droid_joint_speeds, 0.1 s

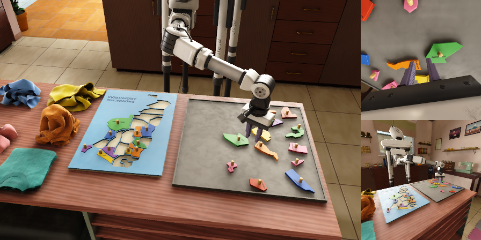R joints -13 99 -104 75 -77 79 99, 639 466 848, 0 0 -100, -23 -97 0, 28. Torso joints 603. Base. Camera 1524 566 1631, -70 -32 -64, -41 91 1

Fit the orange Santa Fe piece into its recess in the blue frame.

[-0.26, -0.07, -0.03, -0.24, -0.01, 0.02, 0.02, 0.74, 0.000, 0.000, 0.000, 0.00]
